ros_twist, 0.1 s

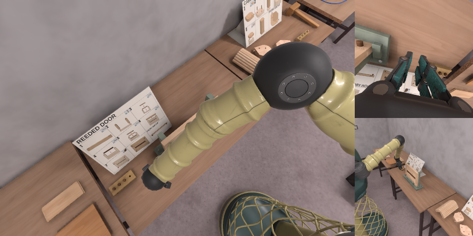R 823 -7 119, 26 1 -96, 34 94 10, 18. Base. Camera 660 -18 952, 19 -34 -92, -90 -44 -3

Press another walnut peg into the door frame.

twist: {linear: {x: 0.196, y: 0.099, z: -0.008}, angular: {x: -0.10, y: -0.22, z: -0.05}}
gripper: {position: 0.018}
cmd_vel: {linear: {x: 0.000, y: 0.000}, angular: {z: 0.00}}
